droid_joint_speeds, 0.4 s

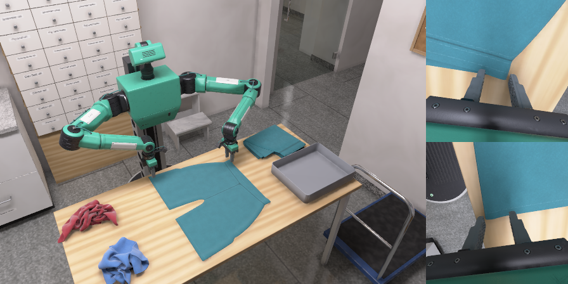R joints 105 43 -123 132 -97 66 -3, 408 -176 53, 0 0 -100, 100 0 0, 40. L joints 87 55 -99 113 -96 80 -31, 525 268 50, -1 0 -100, -100 -1 1, 40. Torso joints 585. Base. Camera 1791 -586 1369, -68 40 -62, 51 86 -1

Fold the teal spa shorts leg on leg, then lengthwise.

[-0.12, -0.05, -0.10, -0.07, -0.17, -0.10, 0.04, 0.63, -0.09, -0.04, -0.09, -0.07, -0.10, -0.13, 0.00, 0.64, 0.002, 0.000, 0.000, 0.000]
